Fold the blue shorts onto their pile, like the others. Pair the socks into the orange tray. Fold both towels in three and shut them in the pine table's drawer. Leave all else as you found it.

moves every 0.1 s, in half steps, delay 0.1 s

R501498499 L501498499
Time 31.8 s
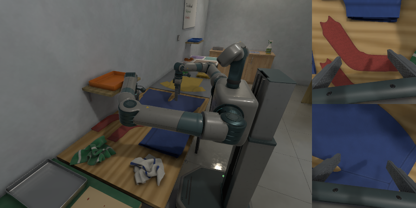C529 R546659568500600500472500404128e621604604 L460651483500600500472500404128e470595399

B500496499
B499487497
L503498500 B497475494
B496462491
B495452489
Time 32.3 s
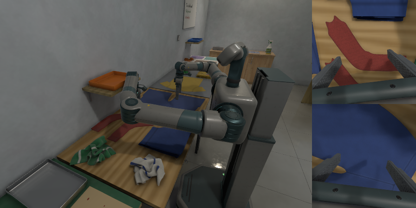C529 R553659580500600500470500405128e628604613 L465651497500600500470500405128e473595411

B494444487
B493439486
B493437486
B493439486
B493443486
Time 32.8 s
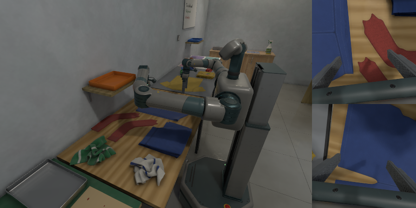C529 R572659610500600500465500406128e649604641 L480651532500600499466499406128e485595447

B494450487
B496458490
B497469493
B498482496
hold
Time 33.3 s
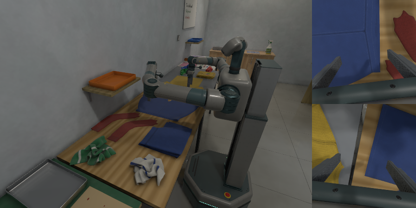C529 R585659630500600499462499407128e663604658 L491652554500600499462499407128e493595469

hold
hold
hold
hold
hold
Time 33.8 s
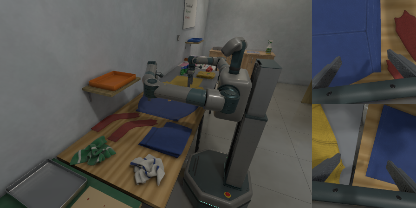C529 R585659629500600500462500407128e664604658 L491652554500600500462500407128e493595469

hold
hold
R493498501500508500500 L497498497500504500500
R484498506500516500497 L496498498500510500497
R471498512500528500500 L493498498500518500500
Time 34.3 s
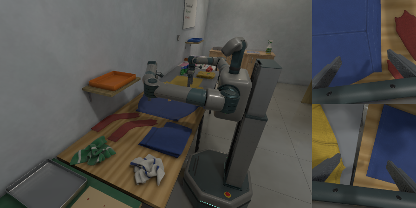C529 R584659630500600500459500409125e663604658 L491651554500600499461499408125e493595469

R461498516500536500500 L489500497500524500500
R455498519500542500500 L486500496500528500500
R452498518500544500496 L485500495500528500496
R452496518500546500500 L485498495501528501500
R452496518500544500497 L486500496501528501497
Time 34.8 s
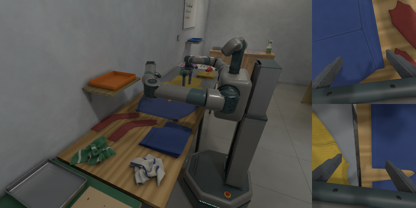C529 R575659634501600499435500424121e655605659 L488652554500600499444500417121e493596469

R449496518500544500500 L486500496500528500500
R449498518501544499500 L486502496500528500500
R448498517500546500500 L483500496500528500500
R449498518500546500495 L483502496500528500495
R448498517500546500500 L483502496500528500500
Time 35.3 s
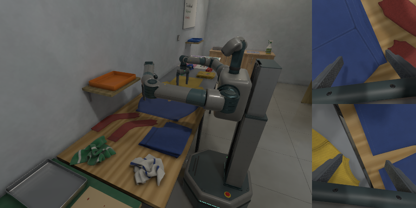C529 R564659638501600498414500450113e645606660 L484652553500600500428500430113e493596469

R448498517500544500497 L486502496500528500497
R448498517499544499500e449496500 L485502498501528501500
R448498517497544500497e449494497 L485502498501528501497
R448496517499544501500e455498497 L485502498500526500500
R447496515499544501497 L483502496500526500497
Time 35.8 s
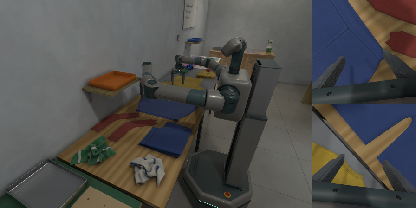C529 R552659643501600496401500483104e635606660 L480653553500600500415500448104e493597470

R445498517499544501500 L483504496500526500500
R445496517497544500497 L485504498500526500497
R445496517497546500500 L483504499500526500500e502502506
R445496517499546501496 L483504499500526500496e502500509
R444498515499546501500 L482504498501526501500e501502507
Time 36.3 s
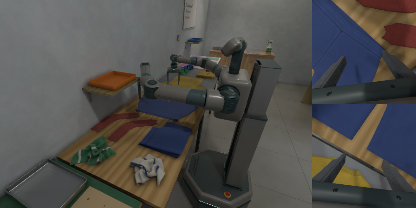C529 R542659646500600494401501513097e625606659 L477654554500600500407500463097e493598470

R445498517499544501497 L482506498501526501497e501504507
R444498515499544501500 L482506498501526501500e502502506
R444496515497544503497 L483506499500526500497e504502507
R444498515497544503500 L485506498500526500500e504506507
R444496515497544503496 L483504499500524500496
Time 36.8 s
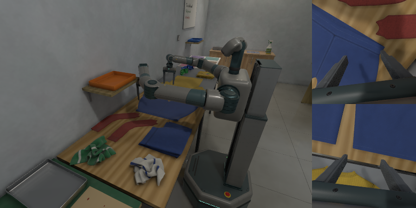C529 R530659650497600492410501544091e616607657 L473656554500600500402500482091e493598471

R444498515497544503500 L482506498500524500500
R444496515498546504496 L482506498500524500496
R442498517498546504500 L480508496500526500500
R440500516498546504497 L479512497499526496497
R437500516498544504500 L476514497498528491500
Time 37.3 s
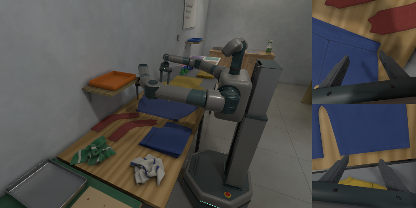C529 R518659654492599491429501570080e606607654 L470656554494600501400494497080e493598471

R437502516498544504496 L473518497498530486496
R437504516497544505500 L472524496495530483500
R437508516497544505496 L471530494493532477496
R494504500500500500500 L494506500500500500500
L502498509503502497504
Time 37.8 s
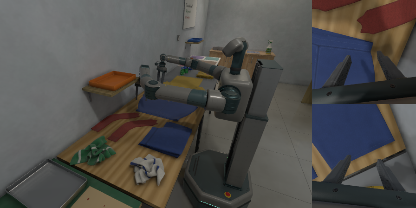C529 R506660657488599492451501587072e598608651 L466658555486599504401485504072e493599468

hold
hold
hold
R499498496 L503500495
R492500500500504500500 L504500496496502498500
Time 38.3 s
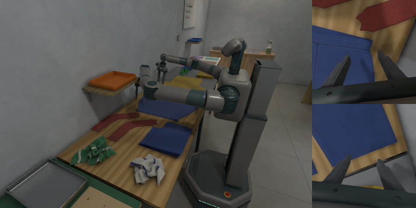C529 R510659657489599492444501583072e601607652 L466657555485599504401485504076e493598469

R484502501499510501497 L510504496494502502497
R476506503498518504500 L517508498490502506500
R470508505497526505496 L520510498488500513500
R464512508497530508500 L520512498485502513500
R461512508497530508500 L519514497485502513497
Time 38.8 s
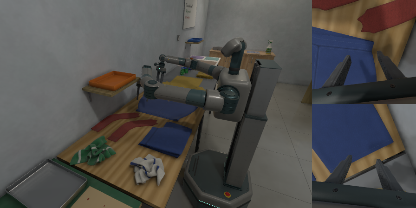C529 R504661658484598492457501590067e599608651 L469660555479598497402479506070e494598472

R458516508498530510500 L514518498484504509500
R458516508500530508496 L509520498483504505500
R457516509498532510500 L501520499480506502500
R458516508498530510500 L495520497479510497495
R460516506498528510500 L487518498478514493500
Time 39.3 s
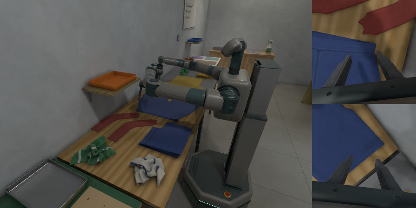C529 R495665660477597494478501598063e595611649 L470664555476596485403478514065e496598480

R461514505500526508497 L482518498478518490500
R463512506500526508500 L478516496477518489500
R466512507500524508500 L478516496477520489496
R467512505500522508500 L476516494478520490500
R469514504501520507497 L475516496478520490500
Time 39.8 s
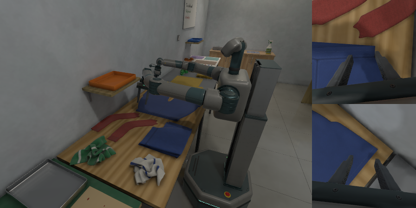C529 R488668662471596497494501600060e591613647 L466668555481594473405489528061e501600491

R470516503501520507500 L472520496478518490500
R471522504501520507500 L471524494478518490497
R474534504501518507500 L472538490479518492500
R479544503501514504500 L475548487482516495500
R487546501 L482550486
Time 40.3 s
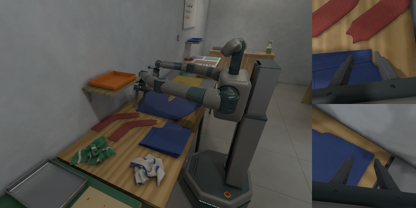C529 R482674663467594502507501600057e588616645 L459674554484590460409502541058e510606505

R494542500501504501500 L491544490
R500526497 L496528493499502501500
hold
hold
hold
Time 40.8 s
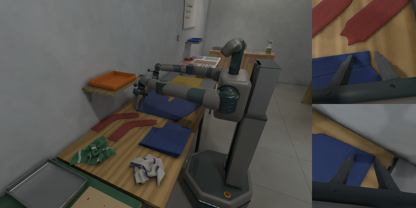C529 R482680663467594503509500600057e588619645 L458680554483589458410503543058e512610508

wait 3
R503496495 L506496492
L508494491
hold
R503496497
hold
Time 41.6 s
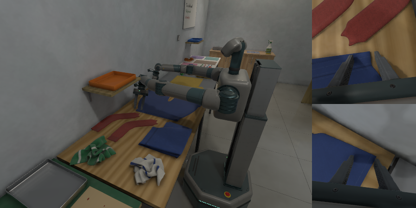C529 R482680663467594503509500600057e588619645 L458680553483589459410503543058e510610506

hold
hold
hold
R502498496 L503502497
R503502497 L503504497
R503504497 L504506496
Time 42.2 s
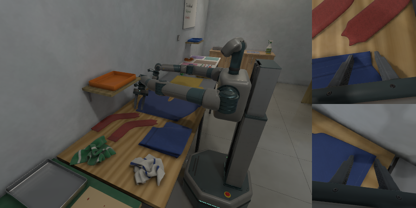C529 R482681663467594503509500600057e589619645 L458681553483589458410503543058e511610506

R501506499 L503506495
R500506497 L503506495
R500506497 L502504496
R500506497 L503504497
R501504499 L503504497
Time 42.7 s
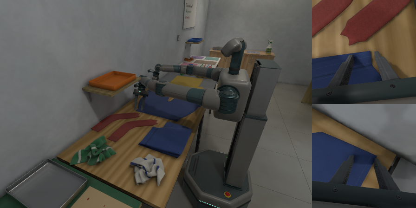C529 R482682663467594503509500600057e588620645 L458682553483589458410503543058e511611506

R501504499500500500497
R501506499500500500509
hold
R501504499 L502504496
hold
